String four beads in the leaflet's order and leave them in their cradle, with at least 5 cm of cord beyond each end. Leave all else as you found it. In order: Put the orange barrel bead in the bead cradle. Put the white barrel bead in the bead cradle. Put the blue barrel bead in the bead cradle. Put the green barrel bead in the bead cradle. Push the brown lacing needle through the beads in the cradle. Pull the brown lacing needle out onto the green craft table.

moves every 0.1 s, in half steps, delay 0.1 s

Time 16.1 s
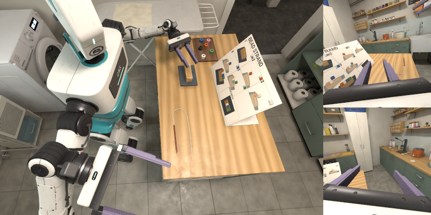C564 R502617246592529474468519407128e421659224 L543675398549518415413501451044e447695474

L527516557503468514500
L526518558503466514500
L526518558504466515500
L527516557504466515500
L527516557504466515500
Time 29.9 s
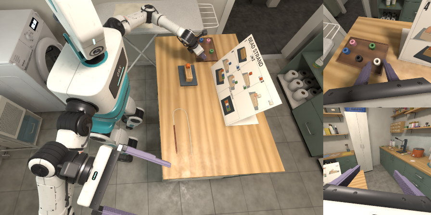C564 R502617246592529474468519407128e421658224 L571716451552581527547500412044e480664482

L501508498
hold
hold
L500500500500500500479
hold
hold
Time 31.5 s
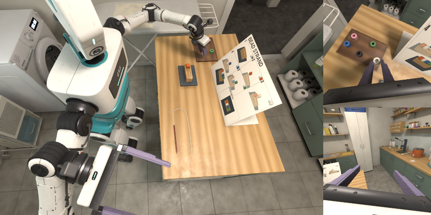C564 R502617246592529474468519407128e421658224 L569706448537592512561486422027e484662481

L485486480473482515500
L483490482473482515500
L485492480473482515500
L486492478470482516500
L483492479470482516500
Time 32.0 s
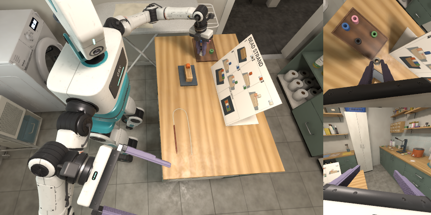C564 R502617246592529474468519407128e421658224 L565702442522597492576478439027e486662479

L482492481473484515500
L483492482473484515500
L485492480472482517500
L485492480472482517500
L483492479473482515500
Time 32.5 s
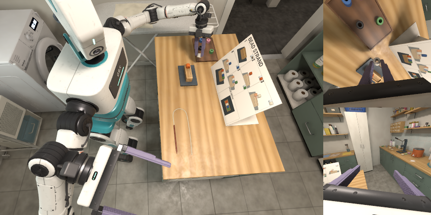C564 R502617246592529474468519407128e421658224 L560700437510594467588476460027e486662479

L485492480471482514500
L483494479470482516500
L483494479472482517500
L481492478473484515500
L480494477471484514500
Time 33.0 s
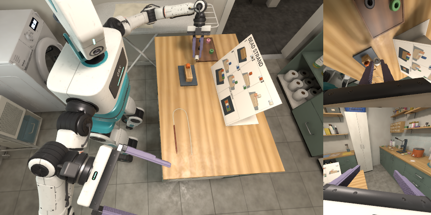C564 R502617246592529474468519407128e421658224 L556698431504583444597483482027e483665481

L479496474470482516500
L475498469470482516500
L472500467473484515500
L468502464477486513500
L468506462482490509500
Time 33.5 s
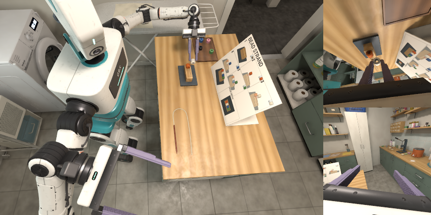C564 R502617246592529474468519407128e421658224 L549697422504566425600495501027e474667485

L475506469488492507500
L483504482492496504500
L493502493
L498502499499500502500
hold
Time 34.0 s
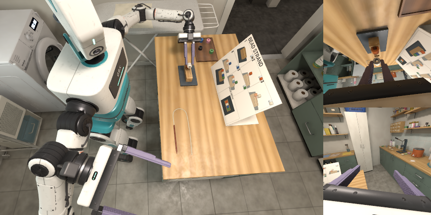C564 R502617246592529474468519407128e421658224 L544699417505559420600500507027e467667488

hold
L500512500
L500524500498500499500
L500534500
L500536500
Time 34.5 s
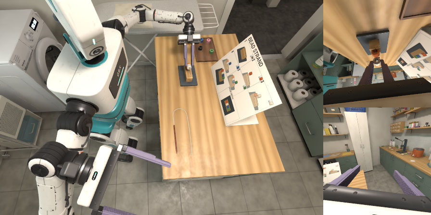C564 R502617246592529474468519407128e421658224 L544702417505558419600500507027e467668487

L499528502
L501516503
L501506503
hold
hold
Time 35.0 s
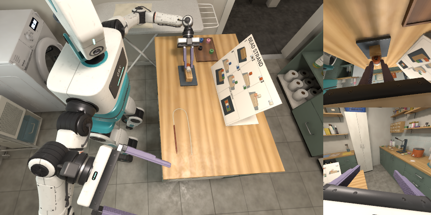C564 R502617246592529474468519407128e421658224 L544707417506558419600500507027e466670487

hold
L500500500500500500517
hold
hold
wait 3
L500494500501500498500
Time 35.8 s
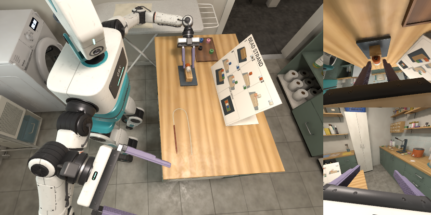C564 R502617246592529474468519407128e421658224 L544707417506559419600500507044e466670487

L500482500505502496500
L502466504513506494500
L504452508520510492500
L506454516524512490500
L508466527527514489500
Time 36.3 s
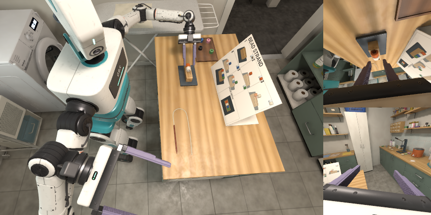C564 R502617246592529474468519407128e421658224 L544700418505566425600495502044e469666487

L513480538529514488500
L517492543531514487500
L518498546531516487500
L516500547529516488500
L518500548529514488500
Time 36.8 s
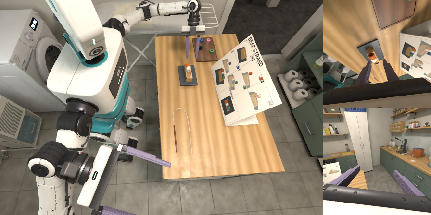C564 R502617246592529474468519407128e421658224 L548695428505583445598485485044e476662486

L518502548531514487500
L518502548531514487500
L518500548531514487500
L518502548531514487500
L518502548531514487500
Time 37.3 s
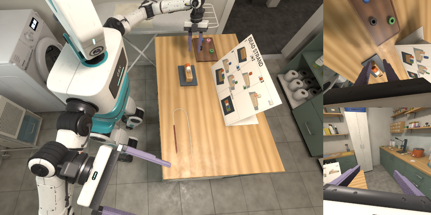C564 R502617246592529474468519407128e421658224 L553695442510595470592480467044e480659484

L518502548531514487500
L517502550531514487500
L517502550531516487500
L518502548529516488500
L518502548529514488500
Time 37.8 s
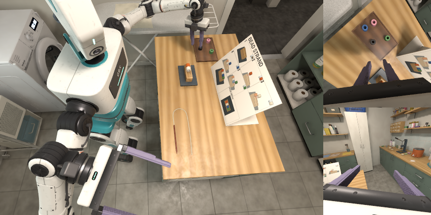C564 R502617246592529474468519407128e421658224 L558696456520598497583481448044e480657485

L517502550531514487500
L519504551531514487500
L519508554531514487500
L521512558531514487500
L523518563528514487500
